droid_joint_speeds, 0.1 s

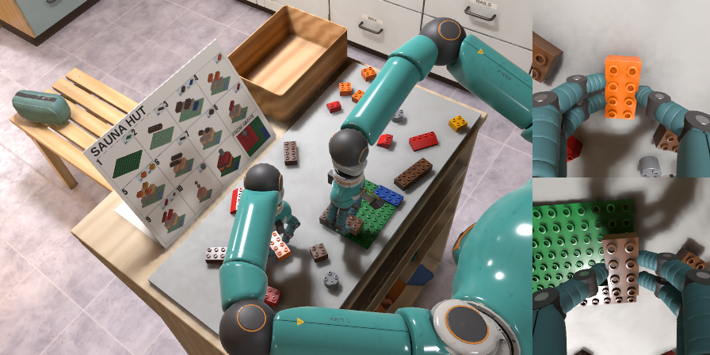R joints 136 37 -88 102 111 -77 0, 408 59 928, -1 3 -100, -1 100 3, 25, tips 0 -20 145, 12 22 146, -12 22 146. L joints 118 69 -84 104 -78 84 -50, 511 187 896, 0 0 -100, -34 -94 0, 25, tips 0 22 145, 12 -21 146, -12 -21 146. Torso joints 383. Base. Camera 46 583 1951, 45 -40 -80, -77 -63 -13

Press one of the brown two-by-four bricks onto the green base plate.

[-0.07, 0.01, -0.03, 0.06, -0.08, 0.06, 0.03, 0.92, 0.000, 0.000, 0.000, 0.000, 0.000, 0.000, 0.000, 0.000, 0.000, 0.01, -0.01, 0.00, 0.00, 0.00, 0.01, 0.01, 0.92, 0.000, 0.000, 0.000, 0.000, 0.000, 0.000, 0.000, 0.000, 0.000, 0.000, 0.000, 0.000, 0.00]
